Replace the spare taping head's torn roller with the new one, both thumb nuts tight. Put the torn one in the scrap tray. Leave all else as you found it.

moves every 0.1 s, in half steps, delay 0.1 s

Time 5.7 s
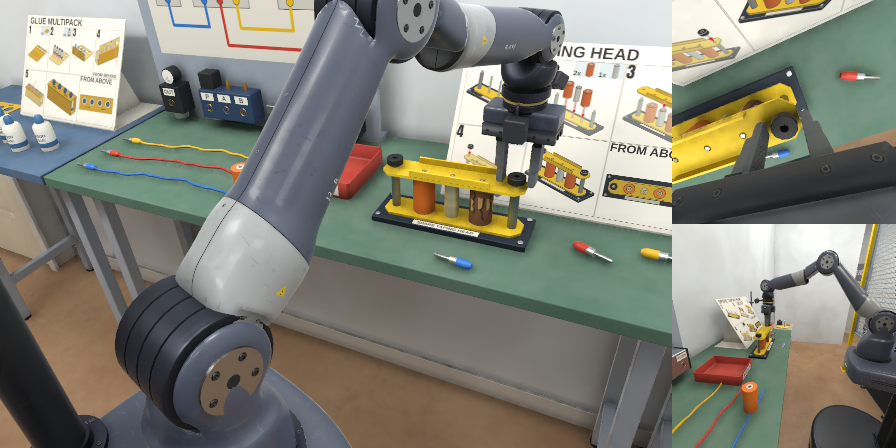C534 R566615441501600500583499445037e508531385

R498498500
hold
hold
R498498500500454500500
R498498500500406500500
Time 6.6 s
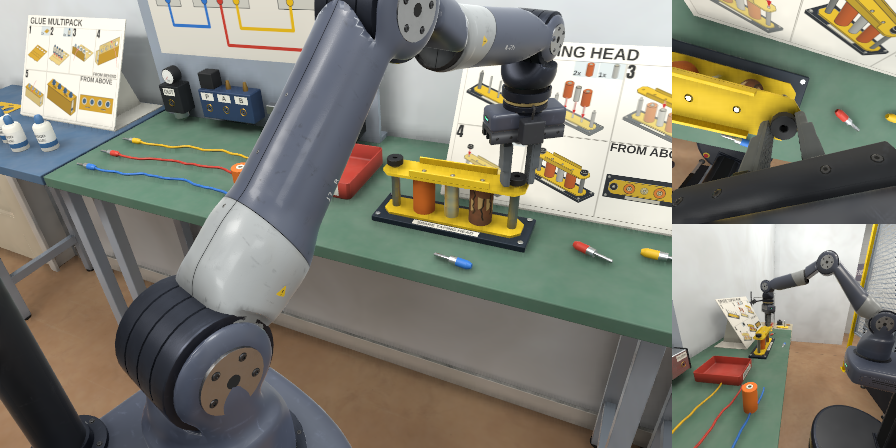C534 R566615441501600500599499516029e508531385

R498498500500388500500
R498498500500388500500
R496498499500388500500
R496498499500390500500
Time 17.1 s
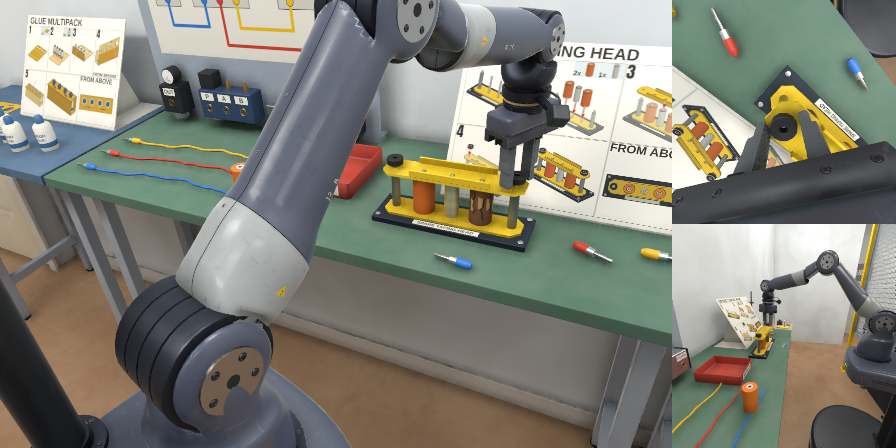C534 R566615441501600500409501458036e508531385

R499498498500610500500
R500498498500608500500
R500498498500612500500
R499498498500612500500
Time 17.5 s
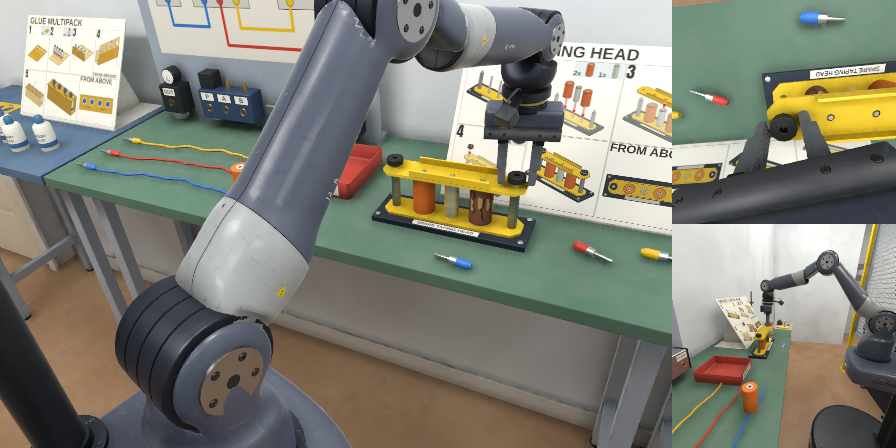C534 R566615441501600500408501539036e508531385

R499498498500610500500
R499498498500610500500
R499500498500610500500
R499500498500612500500
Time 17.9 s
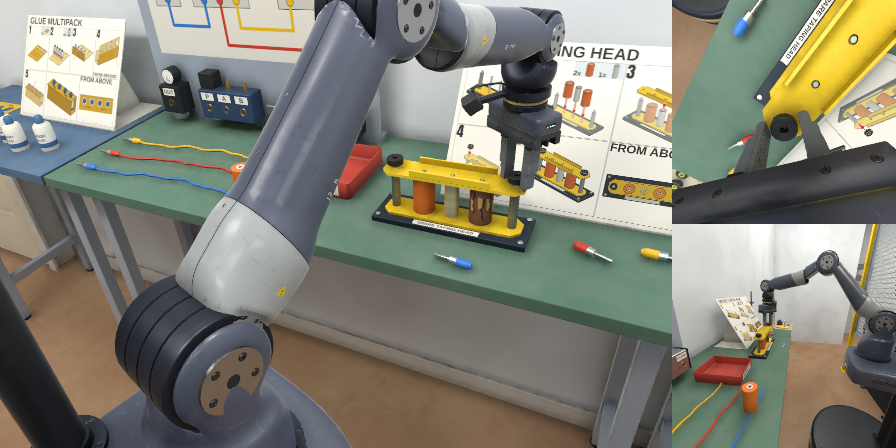C534 R566615441501600500467501594036e508531386

R498498500500612500500
R498498500500612498500
R499498498500612498500
R500498498500610500500
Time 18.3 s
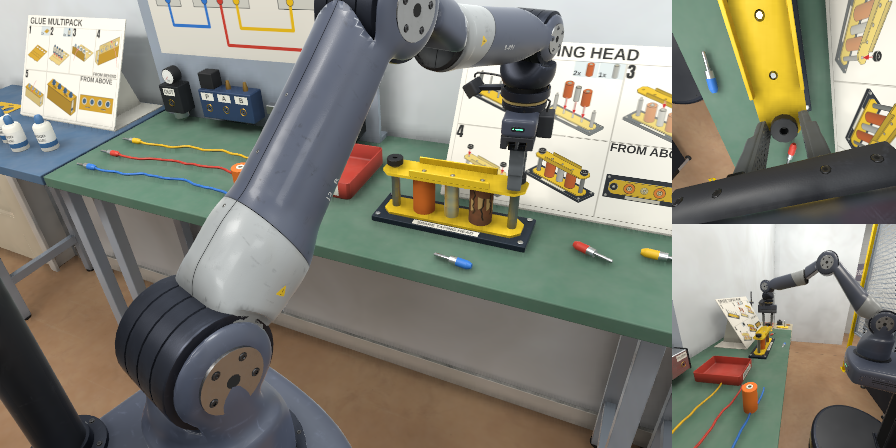C534 R566615441501600499549500587036e508531386

R500498498502610500500
R499498498500610500500
R499498498500610500500
R499498498500610498500
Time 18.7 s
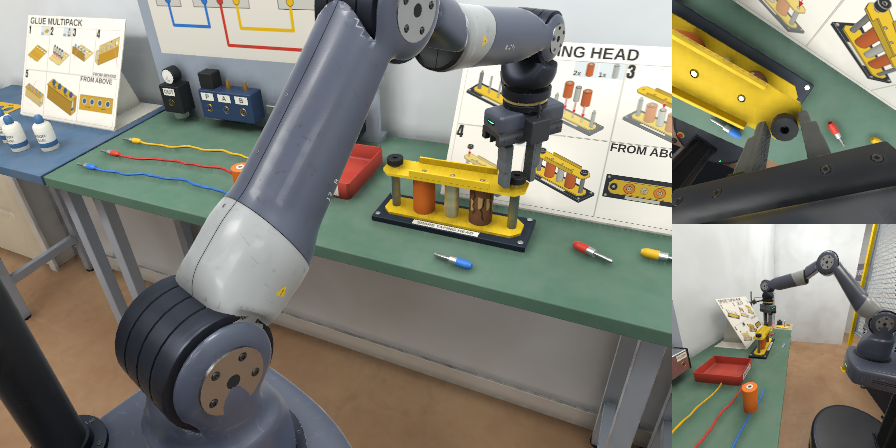C534 R566615441501600500597499523036e508531386

R499498498500612498500
R499498498500604500500
R500498498500566500500
R500498498
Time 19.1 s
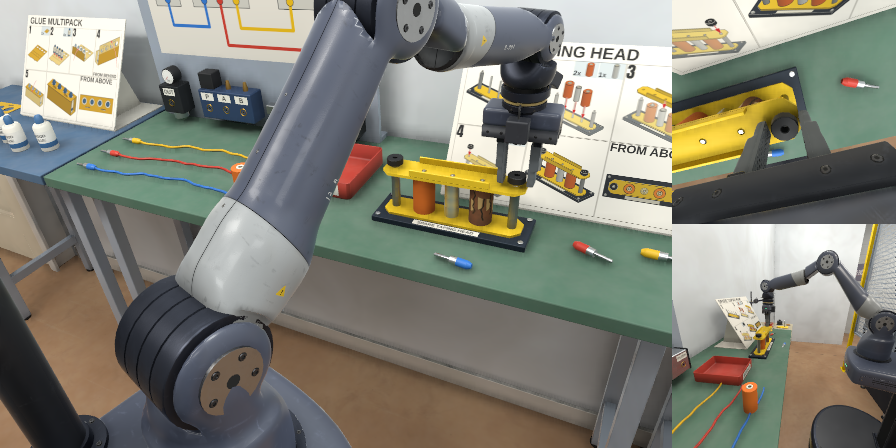C534 R566615441501600500589499454036e508531386

hold
R499498498500500500464
hold
hold
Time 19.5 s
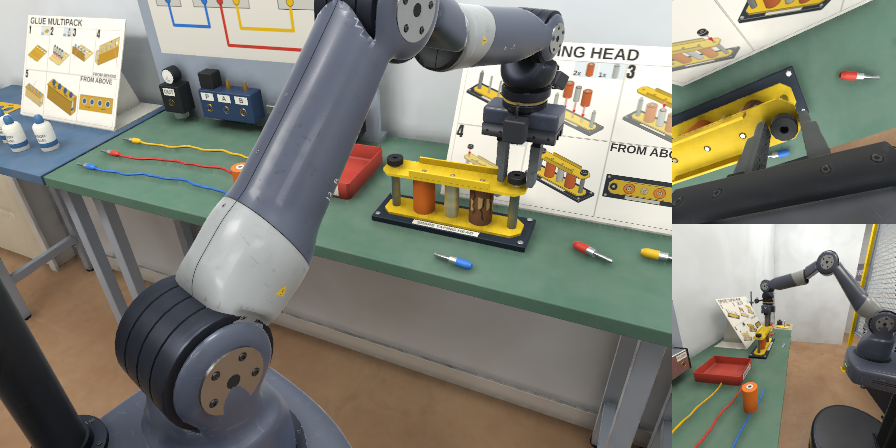C534 R566615441501600500583499444032e508531386

hold
hold
hold
R498498500500454500500
R498498500500406500500
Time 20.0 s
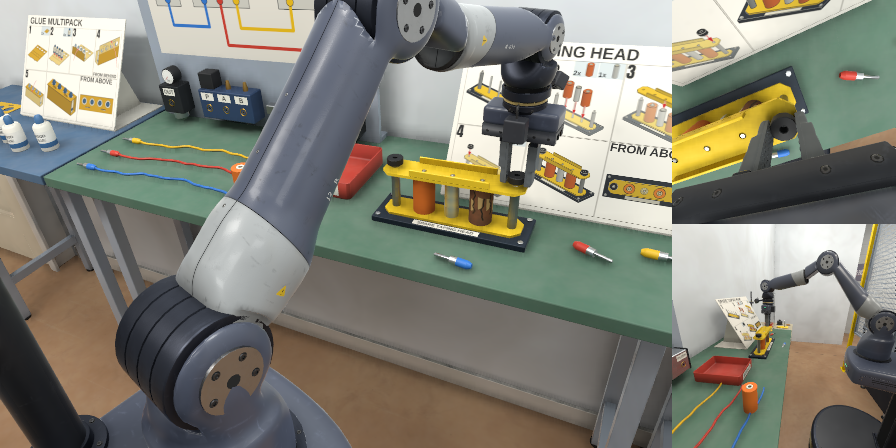C534 R566615441501600500586499448028e508531386

R498500500500390500500
R498500500500390500500
R498500500500390500500
R498500500500388500500
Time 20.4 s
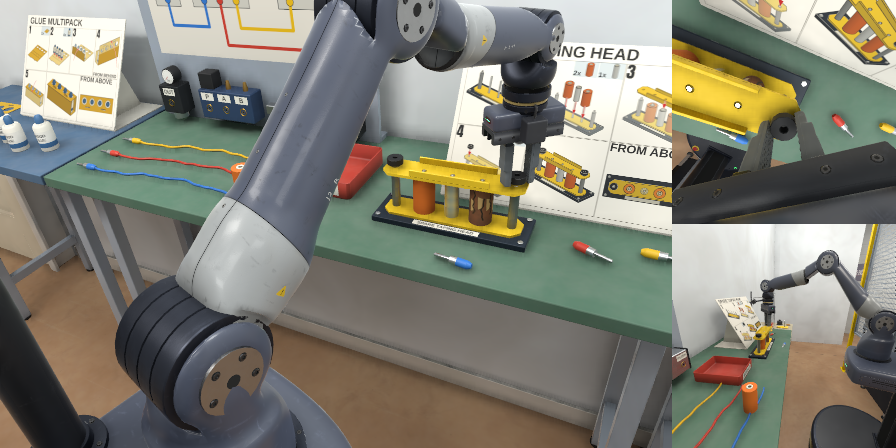C534 R566615441502600500599498516028e508531386

R498500500500390502500
R498500500500390502500
R496500499500388500500
R496500499500388500500
